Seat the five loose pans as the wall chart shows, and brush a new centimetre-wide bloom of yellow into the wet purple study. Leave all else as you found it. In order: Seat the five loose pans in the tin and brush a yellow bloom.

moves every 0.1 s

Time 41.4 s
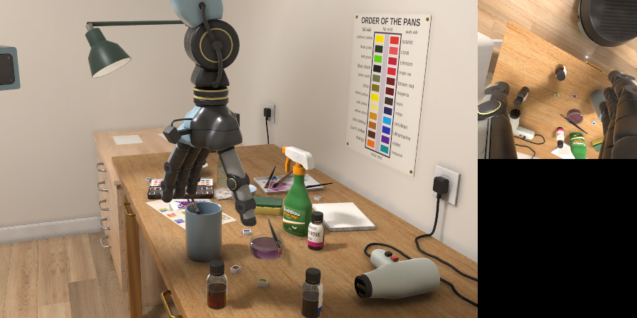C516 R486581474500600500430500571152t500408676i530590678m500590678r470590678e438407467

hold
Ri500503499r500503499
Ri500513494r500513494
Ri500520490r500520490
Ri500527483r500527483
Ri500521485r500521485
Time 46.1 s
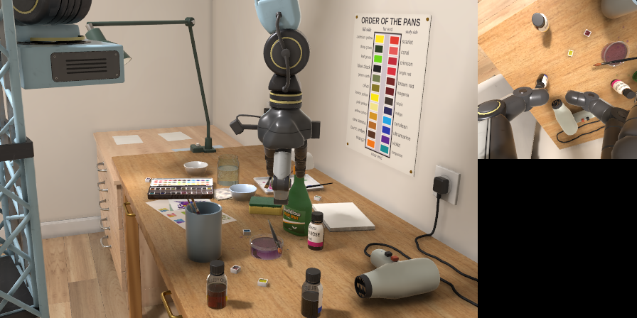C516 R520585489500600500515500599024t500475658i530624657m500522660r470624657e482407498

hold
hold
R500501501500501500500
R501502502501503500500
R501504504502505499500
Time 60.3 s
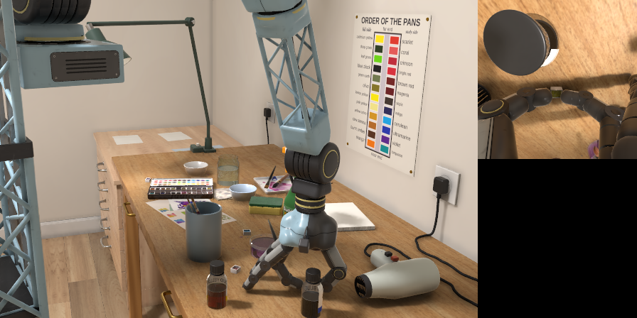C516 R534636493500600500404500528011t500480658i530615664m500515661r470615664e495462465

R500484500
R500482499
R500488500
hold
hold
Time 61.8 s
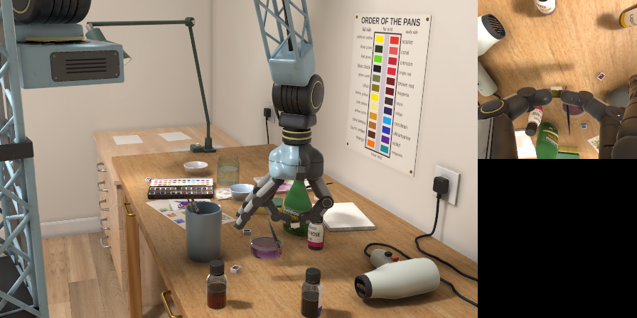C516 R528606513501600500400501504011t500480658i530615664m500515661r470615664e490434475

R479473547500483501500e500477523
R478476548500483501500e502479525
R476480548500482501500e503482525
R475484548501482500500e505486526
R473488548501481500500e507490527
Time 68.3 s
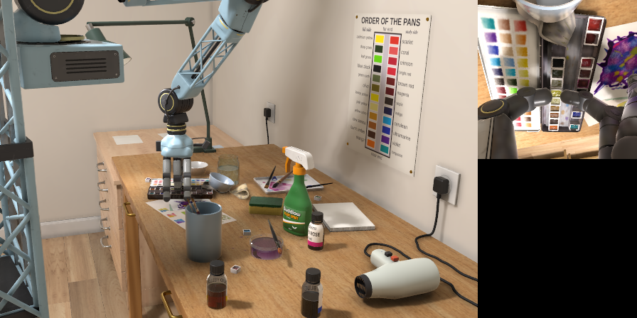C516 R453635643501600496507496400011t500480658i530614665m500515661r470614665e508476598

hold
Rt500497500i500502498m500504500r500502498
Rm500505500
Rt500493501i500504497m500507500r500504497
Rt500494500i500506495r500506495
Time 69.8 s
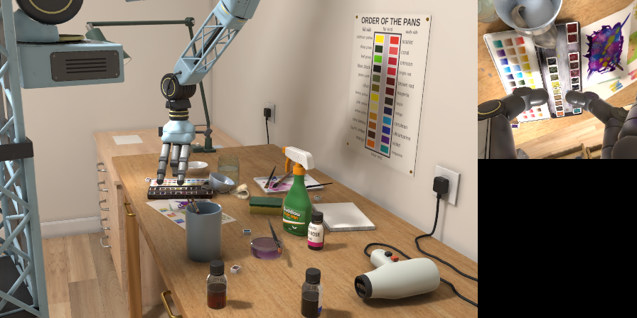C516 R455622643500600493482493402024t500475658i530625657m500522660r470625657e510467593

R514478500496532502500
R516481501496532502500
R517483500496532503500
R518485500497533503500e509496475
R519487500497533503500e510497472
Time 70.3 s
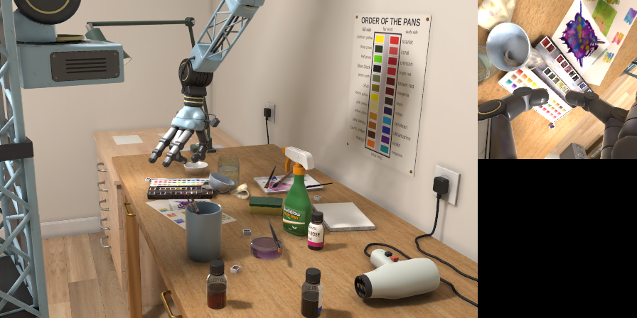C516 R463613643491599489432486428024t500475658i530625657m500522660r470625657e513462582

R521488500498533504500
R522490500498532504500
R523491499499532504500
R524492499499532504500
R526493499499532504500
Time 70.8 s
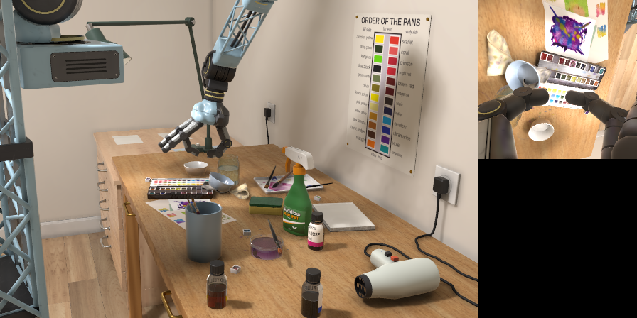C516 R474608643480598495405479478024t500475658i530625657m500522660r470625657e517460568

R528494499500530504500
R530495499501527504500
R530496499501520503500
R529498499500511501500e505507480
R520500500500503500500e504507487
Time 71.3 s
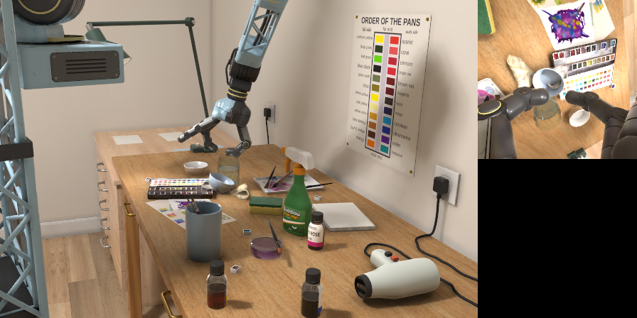C516 R488605643474597504405474517024t500475658i530625657m500522660r470625657e519461555

R510500500e502504495
Re500499500
hold
hold
R499503502499504500500t500496500m500504500
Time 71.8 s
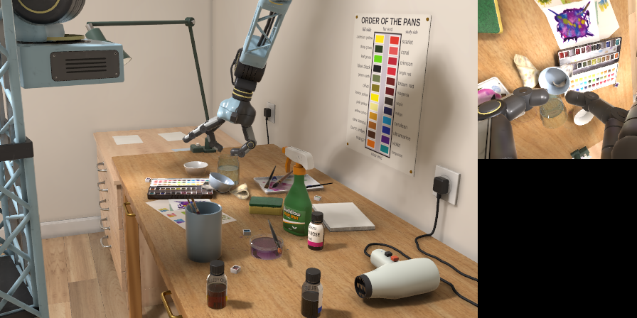C516 R491605643474597504405474517024t500475658i530625657m500522660r470625657e520462554

R497506503498508501500t500492500m500508500
R496508504498511501500t500489500m500511500
R496508503498512501500t500489504m500511504
R496506503498512501500t500488509m500511509
R497506503497512502500t500489513m500511514
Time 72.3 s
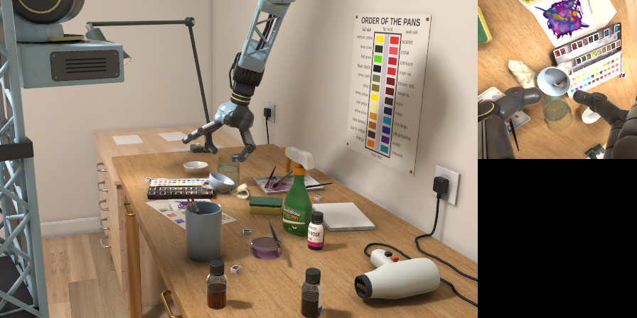C516 R489609644474596506410473535052t500462662i530625657m500537664r470625657e519462558

R498506503497512502500t500490514m500510513
R498506503498512502500t500490510m500510509
R497506503498512501500t500490505m500510504
R497506503498512501500t500490501m500510501
R498506503498511502500t500491499m500509500
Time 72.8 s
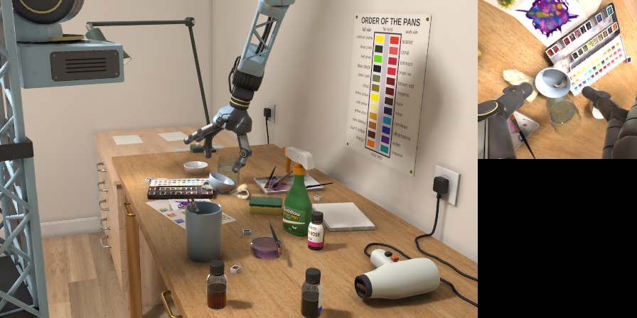C516 R488612646472596507420473554086t500445677i530625657m500554678r470625657e519463561

R499507502498511502500t500493499
R499508502498511502500
R498509503499511502500
R498511505499508502500
R499513504499505501500
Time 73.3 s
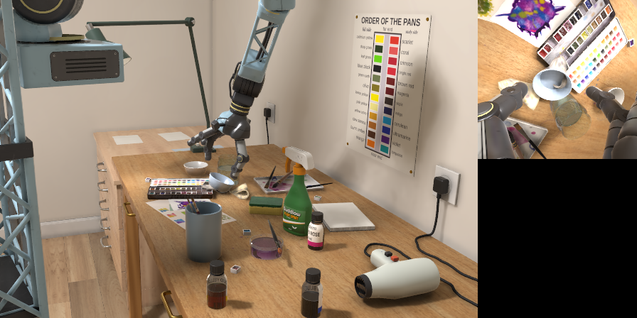C516 R487616648470595509433472569098t500438676i530625657m500559678r470625657e519466563

R499514505
R500513505
R501508503
hold
hold
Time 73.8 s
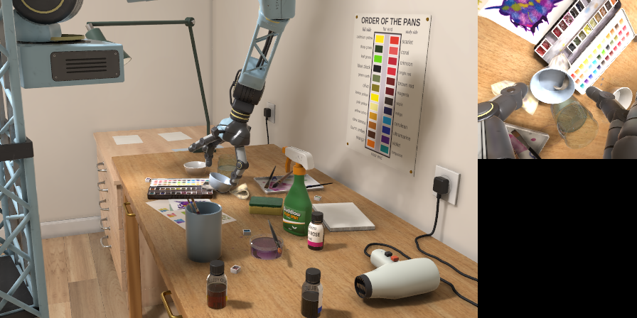C516 R487621649470595509434472570098t500438676i530625657m500559678r470625657e520470566

hold
hold
R500508500
R501516500501500500500
R500520500
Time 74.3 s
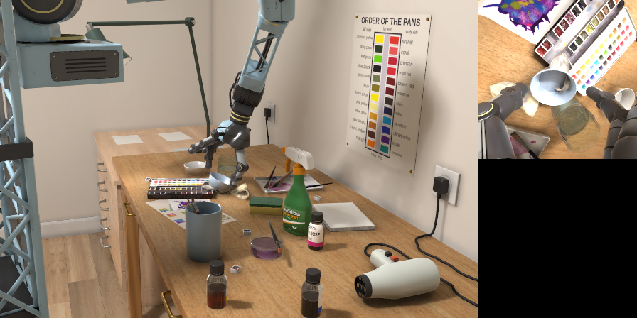C516 R487624650470595510434472570098t500438676i530625657m500559678r470625657e520472567

R499517500
R498510500
hold
hold
hold
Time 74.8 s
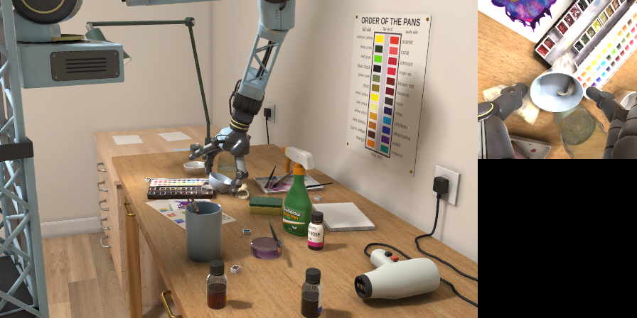C516 R487629650470595510434472570098t500438676i530625657m500559678r470625657e520476568

Rt500506500m500496500
Rt500507500m500495500
Rm500495500
Rt500502500m500495500
Rm500495500
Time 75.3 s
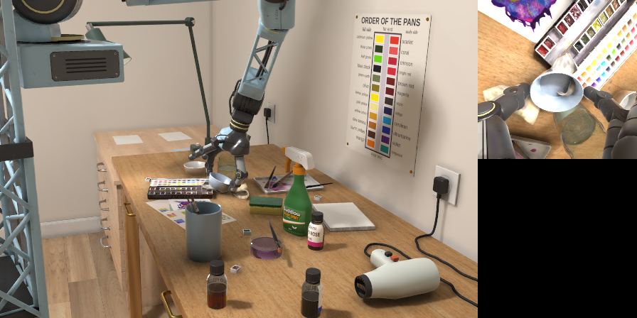C516 R487629650470595510434472570087t500444676i530625657m500554678r470625657e520476568

Rt500501500m500495500
Rt500504500m500495500
Rt500505500m500495499
Rt500505500m500495497
Rt500501500m500499500
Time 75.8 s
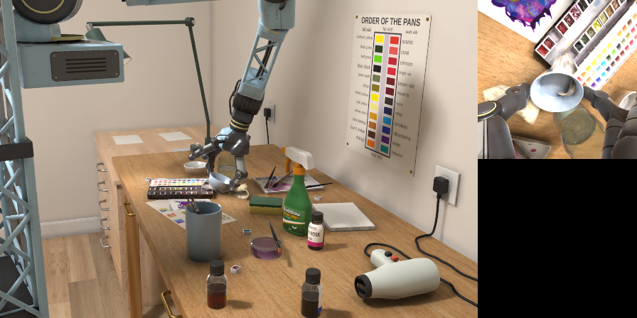C516 R487629650470595510434472570078t500446676i530625657m500548677r470625657e520476568

Rt500505500i500497502m500492500r500497502
Rt500510500i500493506m500485500r500493506
Rt500512499i500493506m500481498r500493506
Rt500512499i500492506r500492506
Rt500513498i500492506m500480497r500492506
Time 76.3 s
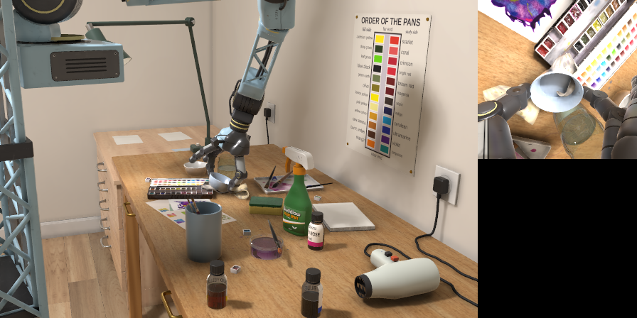C516 R487629650470595510434472570075t500448676i530617663m500546678r470617663e520476568

Rt500513499i500492505r500492506
Ri500492505r500492505
Ri500492505r500492505
Ri500492505r500492505
Ri500492505r500492505
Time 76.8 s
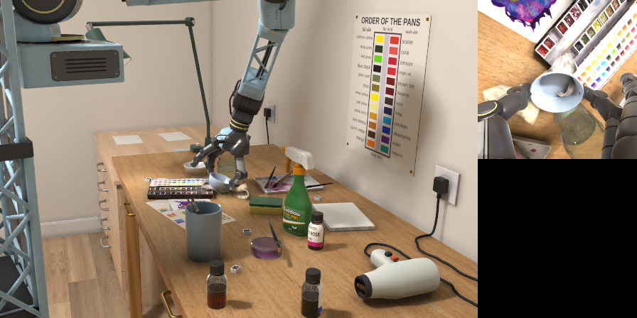C516 R487629650470595510434472570075t500449676i530605671m500547678r470605671e520476568

R500498499i500491504r500493504
R500495499
R501491498i500495502
R502489498
R502487497
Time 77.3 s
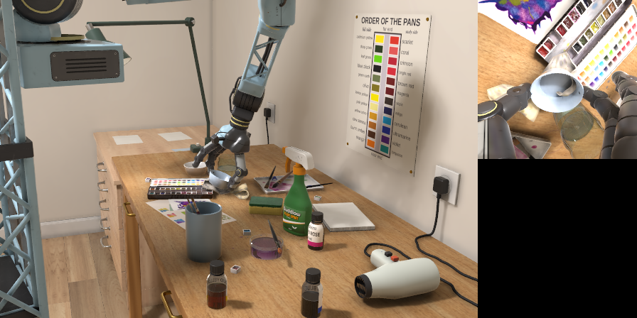C516 R487626649470595510434472570075t500449676i530595676m500547678r470598675e520473567

R502488497
R501492498
hold
hold
hold
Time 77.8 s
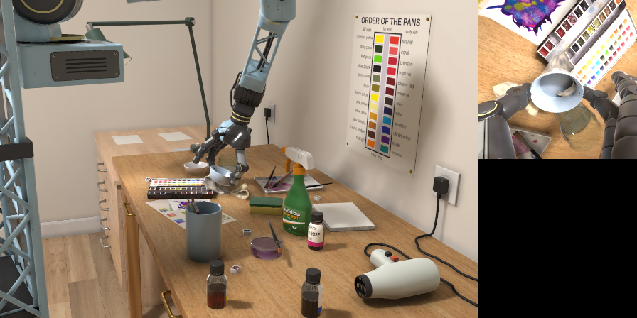C516 R488623648470595510434472570074t500449676i530594676m500547678r470598675e520471565

hold
hold
R505499495500500498500
R508499491500500496500
R509499489500500494500
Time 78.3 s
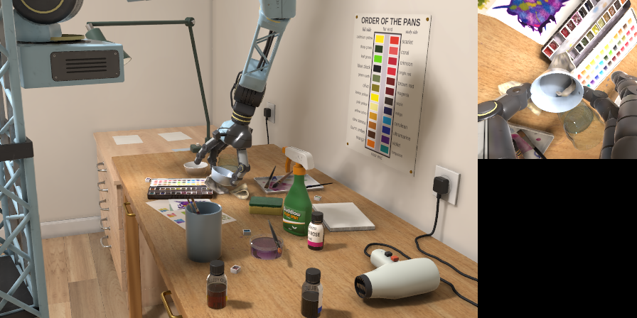C516 R490623646473596510433474570074t500449676i530594676m500547678r470598675e519468565

R507501490500500493500
R507502491500499492500
R505502490500499491500e488476522
R505502490500500491500e484473529
R503502490500500491500e480472536
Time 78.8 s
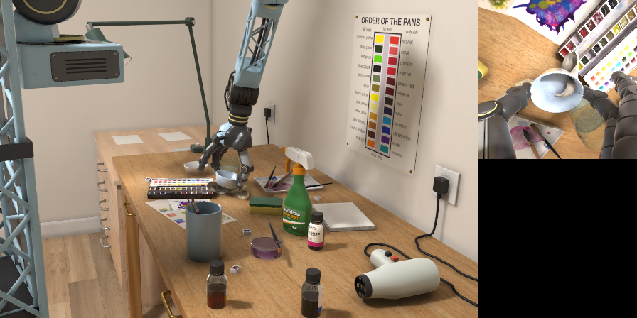C516 R493624641486598510430483569074t500449676i530594676m500547678r470598675e515458574

R503503491500500491500
R502503490500500492500
R501502491500500494500
R502501494
R502501495499500498500
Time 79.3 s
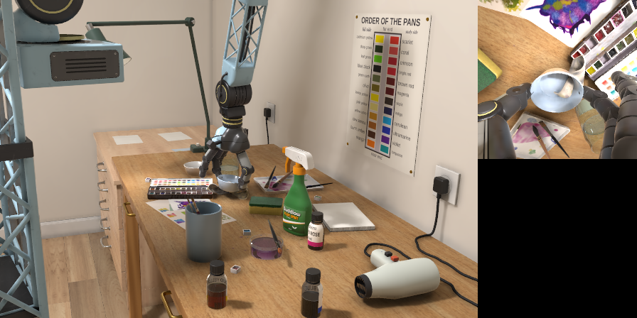C516 R494625637497599511428491569074t500449676i530594676m500547678r470598675e505448591

R500504494499500498500e508508489
R496506493499499498500e522520467
R498504494e532532446
R505499496501500498500e532534438
R507500494e524530447
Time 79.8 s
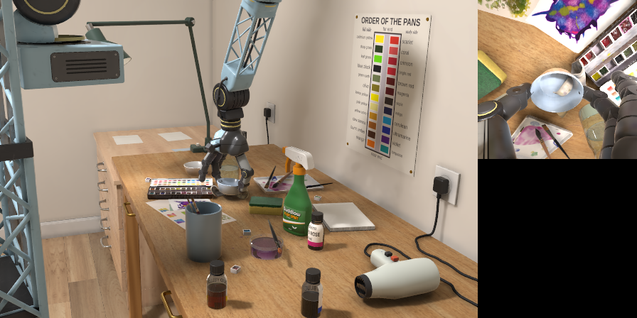C516 R495627634500600509428494569074t500449676i530594676m500547678r470598675e515458573

R505503491501501499500e514519466
R502504492
hold
R500500499
hold
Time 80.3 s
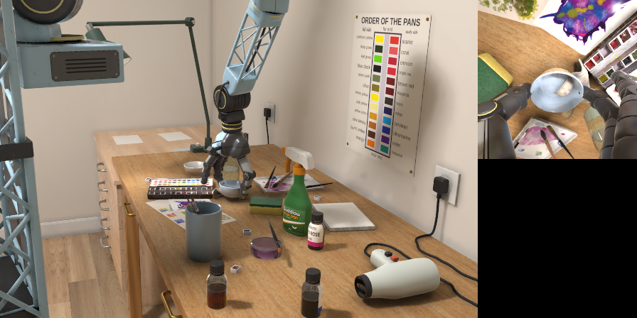C516 R496628632501599510428494569074t500449676i530594676m500547678r470598675e518463564

hold
hold
R500500500
R501502499
R501503498
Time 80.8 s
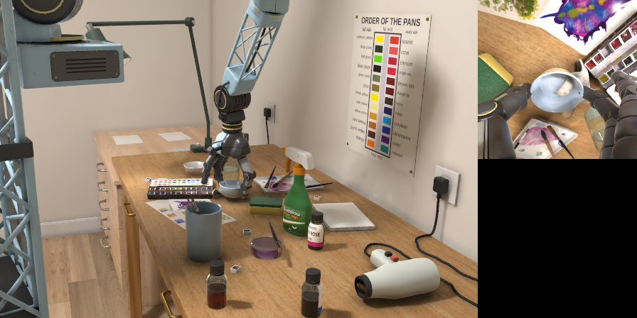C516 R496628632501599510428494569074t500449676i530594676m500547678r470598675e519463564

R502504498
R502504498
R501505498
R500504499
R500503500e502507496
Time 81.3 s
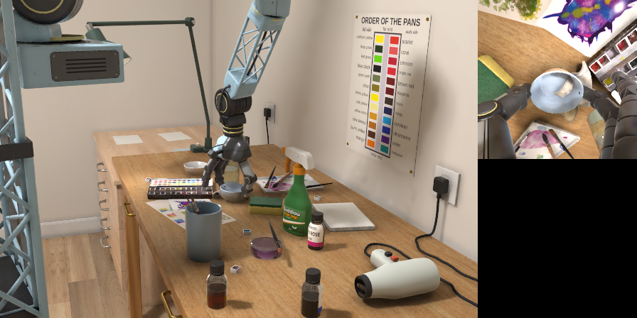C516 R497630631501599510428494569074t500449676i530594676m500547678r470598675e519465564

R500503500e504510490
R500504499e505513487
R500499500e499497503
hold
hold
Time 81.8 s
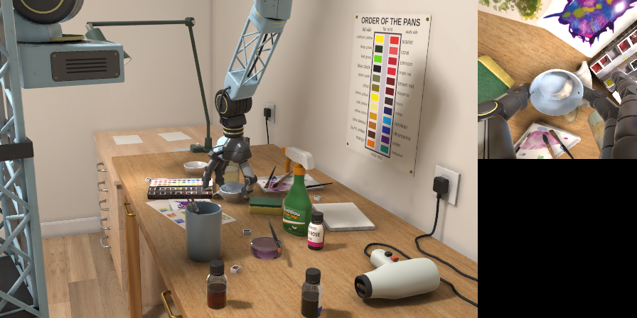C516 R497631631501599510428494569073t500449676i530594676m500545678r470598675e520466563

hold
hold
hold
R500500500t500508499m500487498r500499500
Rt500502500m500496500
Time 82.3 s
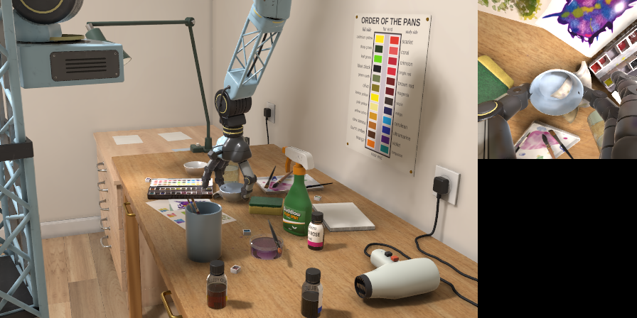C516 R497631631501599510428494569073t500449676i530594676m500546678r470597675e520467563

Rt500499500m500500501r500501500
R500500500m500501500r500501500
Rt500499500
Rt500498500m500500499
R500497500t500496500m500502500
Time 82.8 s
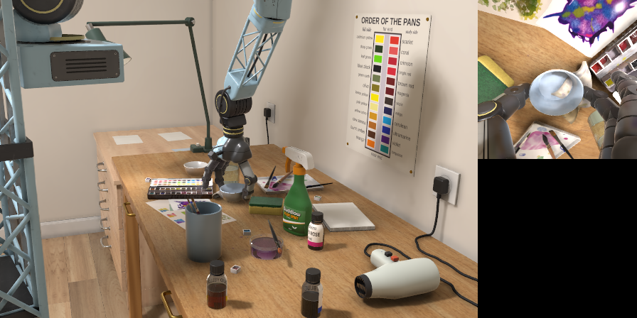C516 R497631631501599510428494569077t500447676i530594676m500548678r470598675e520467563

R500493500t500492500i500511494m500509500r500510494
R500486500t500492500i500520489m500510500r500515491
R499481500t500495500i500520488m500507500r500516490
R499476500t500499500i500514491r500514490
R500475500i500511492r500511491
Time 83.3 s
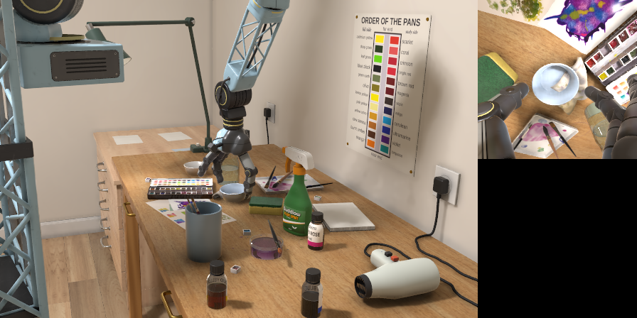C516 R497624631501599510428494569095t500439676i530615664m500557678r470615665e518460562

R500483500t500501500i500509493r500509493
hold
hold
Rr500501499
Ri500501499
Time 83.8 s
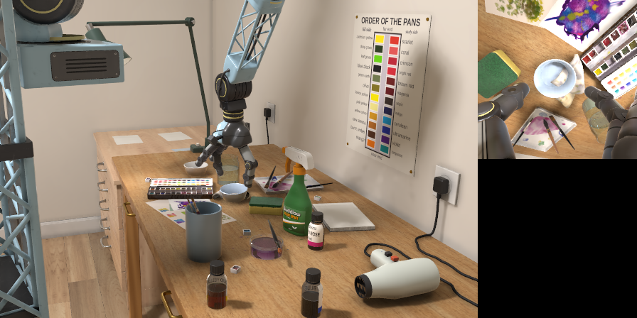C516 R497620631501599510428494569094t500440676i530624658m500557678r470624658e517456561

R502494498500499500500t500503500m500497500
R505484494500497500500t500506500m500493500
R510470487500494500500t500509500m500490500
R515460479499491500500t500510499m500489496
R520455474499489500500t500509496m500489490e488458464
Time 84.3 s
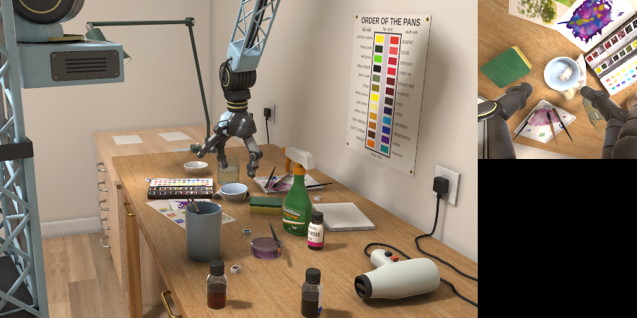C516 R500609626500600510423494564076t500448676i530625657m500547677r470624657e514445556

R524454470499487500500t500510491m500489486e488463454
R526456467499485501500t500510486m500490486e489470448
R527459465498484500500t500510486m500491492e489475446
R527462464498483500500t500510490m500491496
R527465462498483500500
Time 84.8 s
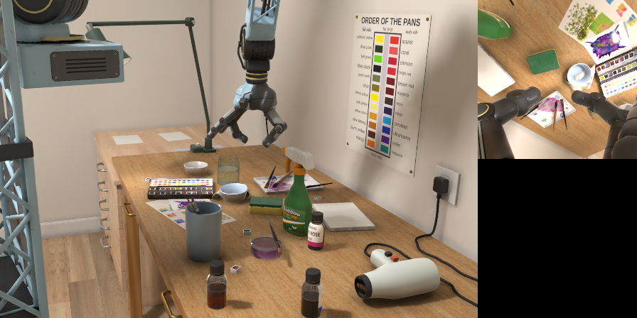C516 R512588609499600508409496542043t500464660i530625657m500531661r470624657e508429531

R527468459498482500500t500504498m500494499
R526472457498482500500t500503500m500495500
R525476455499481500500t500505501m500496500
R525480453499481500500t500502501m500501500e485500449
R522485450499481499500t500503500i500498502m500498499r500499501e484502451
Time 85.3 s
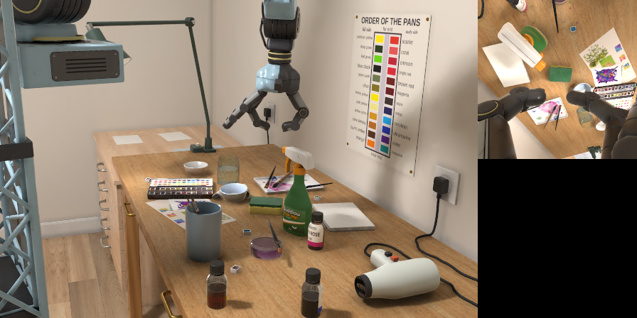C516 R525574587497600505401496510029t500471657i530625657m500524660r470624657e500425505

R519491448498481499500t500500501i500501500m500499500r500501500
R514499446498481499500t500504500
R509506445498481499500t500502499i500499501m500497499r500499501
R502514445499481499500t500505498i500496504m500493497r500496504
R496520447499482499500t500502500i500500499m500500501r500501499
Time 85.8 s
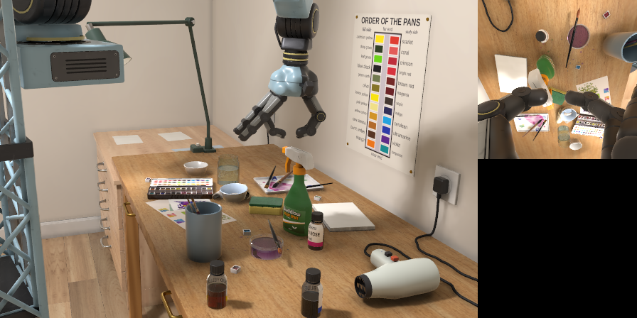C516 R531574560497600502403498476023t500474657i530623658m500520659r470623658e491427484

R490527450499483499500t500502500i500500499m500498500r500500499e489514467
R486531454499483498500t500500501i500503497m500503502r500502498e490515471
R480535457499484499500e492516474
R477538461499485499500e494516478
R473540464499486499500e496518480
